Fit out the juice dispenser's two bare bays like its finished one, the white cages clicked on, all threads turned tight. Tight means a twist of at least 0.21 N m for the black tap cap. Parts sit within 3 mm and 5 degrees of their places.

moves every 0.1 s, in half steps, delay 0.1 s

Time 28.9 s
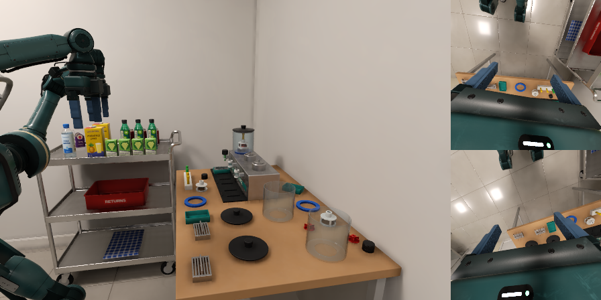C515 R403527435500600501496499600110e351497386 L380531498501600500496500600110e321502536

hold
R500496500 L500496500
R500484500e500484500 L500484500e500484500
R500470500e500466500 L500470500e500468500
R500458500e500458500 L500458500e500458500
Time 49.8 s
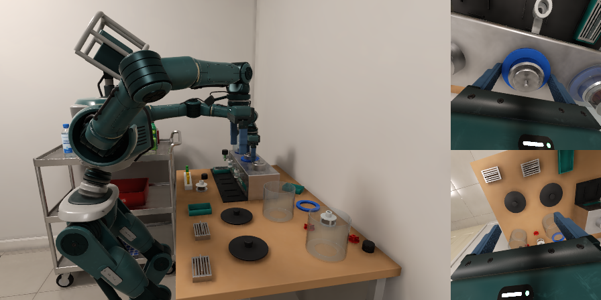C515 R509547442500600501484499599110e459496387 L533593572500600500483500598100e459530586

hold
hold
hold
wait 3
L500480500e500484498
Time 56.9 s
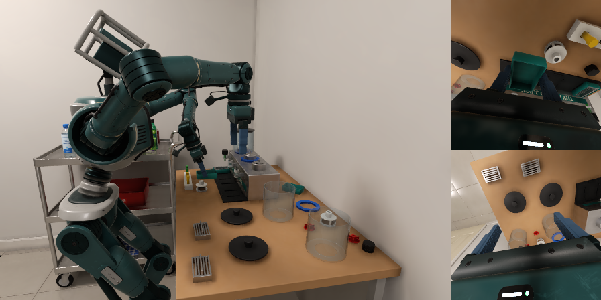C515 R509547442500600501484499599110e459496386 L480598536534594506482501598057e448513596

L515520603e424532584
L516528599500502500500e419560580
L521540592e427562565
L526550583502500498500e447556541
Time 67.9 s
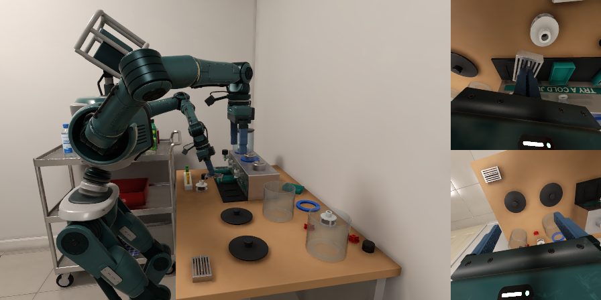C515 R509547442500600501484499599110e459496386 L487602545534594499502500600003e439524608

L512520601500460500500e446516539
L515522587502476500500e455512530
L522518566e468510520
L539512540e498504502
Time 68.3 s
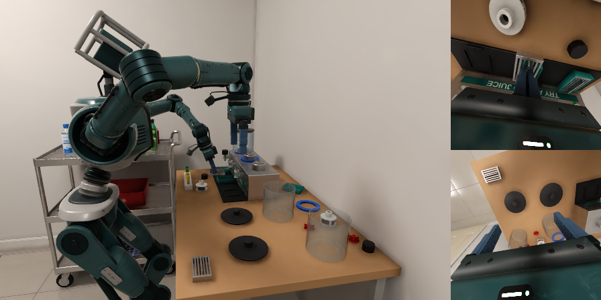C515 R509547442500600501484499599110e459496387 L491607564534594506483500599003e429527615

L551508520500500500500e523500487
L547506508
L535504504
L520500502
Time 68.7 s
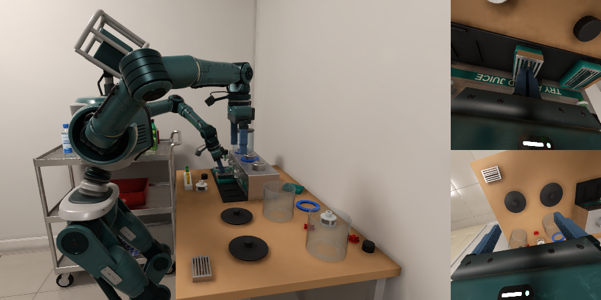C515 R509547442500600501484499599110e459495386 L501608567533594506483500599003e433527612

L506500501
hold
hold
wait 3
L500508498
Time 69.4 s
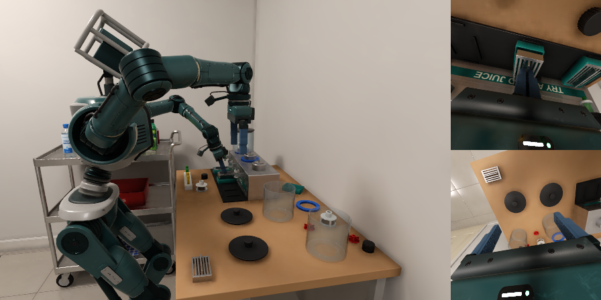C515 R509547442500600501484499599110e459495386 L501608567534594506483500599003e433527612

L502516498
L502514500
L500506500
hold
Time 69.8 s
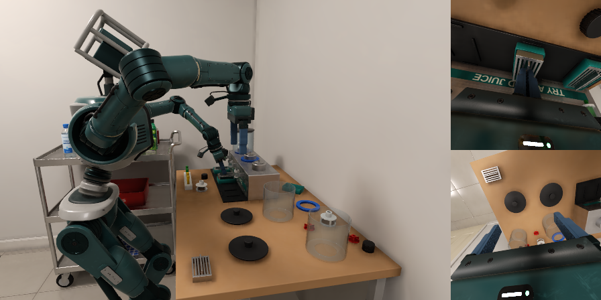C515 R509547442500600501484499599110e459495386 L501611567533594506483500598003e434528612

hold
hold
hold
L500510500
L500518500
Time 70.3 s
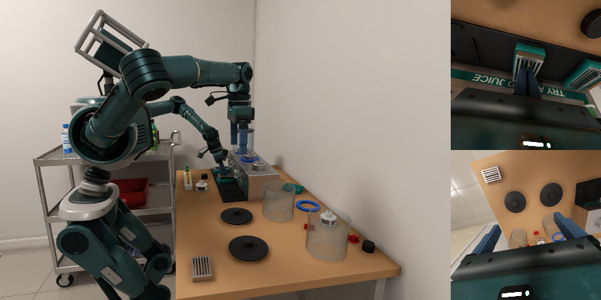C515 R509547442500600501484499599110e459495386 L501611567534594506483500599003e434529612

L500520500
L500514500
L500508500
hold
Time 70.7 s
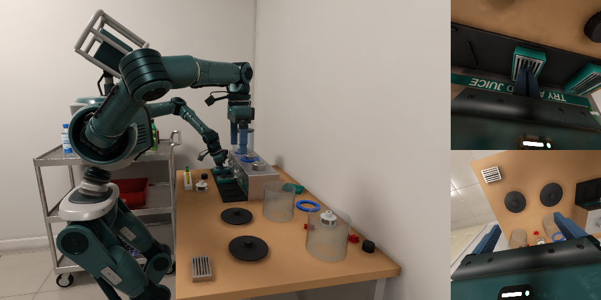C515 R509547442500600501484499599110e459495386 L501614567534594506483500599003e435530611

hold
L498502500500500502519
hold
hold
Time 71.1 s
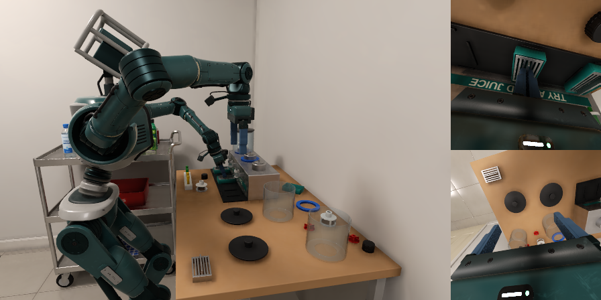C515 R509547442500600501484499599110e459495386 L501615567534594506483499599012e435530611

hold
hold
hold
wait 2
L486488498
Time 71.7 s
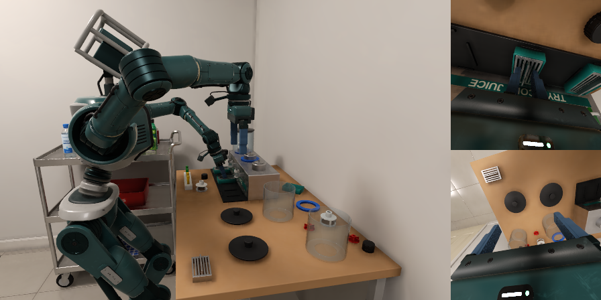C515 R509547442500600501484499599110e459495386 L501615567533594506483499599022e435530611

L473476495
L469464496
L473454495e477476511
L486434498e479468507
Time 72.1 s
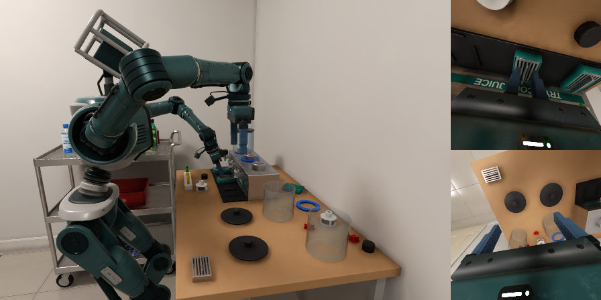C515 R509547442500600501484499599110e459495386 L496609566534594506483500599022e430527614

L498416500e475466509
L504408502500500500500e478466505
L506406501e482464502
L506412501e486468500
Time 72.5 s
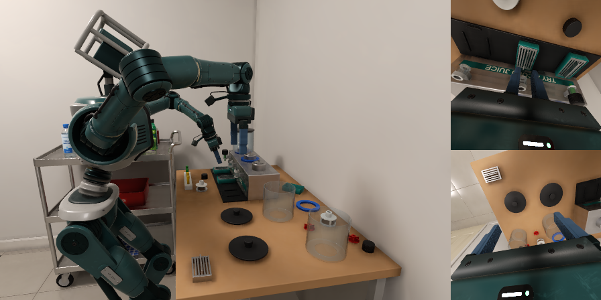C515 R509547442500600501484499599110e459496386 L495590566534594506483500599022e426519615

L506424501e490470497
L504452502e496482497
L504478500
L502494500
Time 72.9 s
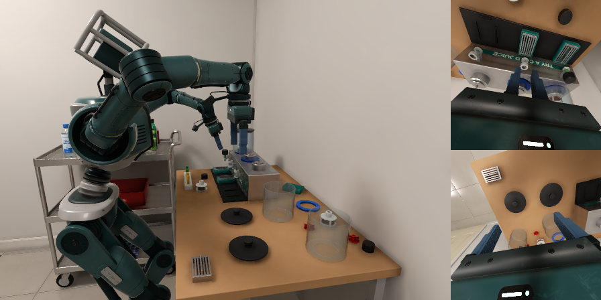C515 R509547442500600501484499599110e459496386 L496576566534594506483500599022e424515615

hold
hold
B501502504
B505507516
